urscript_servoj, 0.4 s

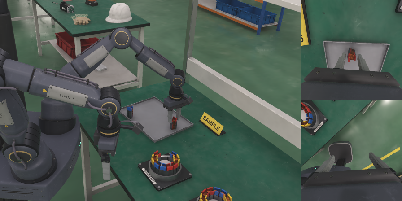R joints -11 2 -8 111 -21 70 11, 361 -260 266, 0 0 -100, 0 -100 0, 110. L joints 12 51 2 70 -25 57 -50, 582 314 64, 0 0 -100, -80 -60 0, 37. Torso joints 529. Base. Camera 501 -1064 980, -2 86 -51, 100 5 4
servoj([-0.1885, 0.0341, -0.1365, 1.9309, -0.3686, 1.2190, 0.1876]) # right
rq_move(0) # right
servoj([0.2121, 0.8974, 0.0316, 1.2258, -0.4446, 0.9951, -0.8763]) # left
rq_move(169) # left
set_torso([0.529])
set_base([0.000, 0.000, 0.0000])

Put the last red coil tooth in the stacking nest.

servoj([0.2113, 0.8965, 0.0315, 1.2254, -0.4445, 0.9969, -0.8760]) # left
rq_move(255) # left
